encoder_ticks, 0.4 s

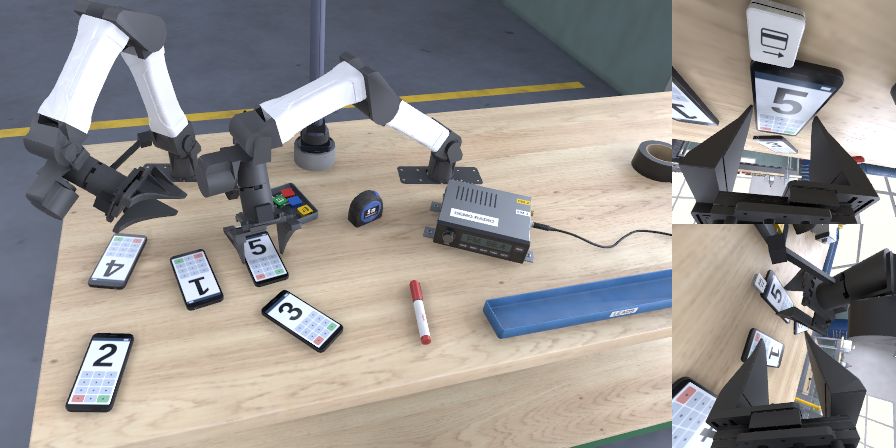R joints -29 12 119 73 31 -28, 292 -272 103, 23 85 -47, 12 45 88, 50. L joints 61 54 51 71 118 80, 339 -113 14, 44 17 -88, -34 94 0, 75. Camera 1097 -57 765, -74 8 -66, 6 100 6
1720,2180,3403,2883,2397,1734,50,2739,2658,2627,2854,3388,2954,75

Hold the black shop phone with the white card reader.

1720,2180,3403,2883,2397,1734,50,2738,2656,2630,2850,3388,2953,57
